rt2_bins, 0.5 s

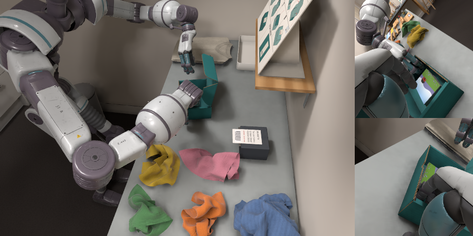R 569 -7 834, 1 -5 -100, -17 98 -5, 44, tips 21 26 153, 30 90 155, 6 91 154. L 551 241 941, 29 -13 -95, 5 99 -12, 62, tips 21 -17 153, 30 -99 154, 6 -99 154. Base. Camera 774 -873 1728, -19 68 -71, 98 21 -7

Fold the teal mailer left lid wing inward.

0 128 128 126 128 128 128 160 128 128 128 128 128 128 128 128 128 140 142 138 116 72 86 122 128 128 128 128 128 128 128 128 128 128 128 128
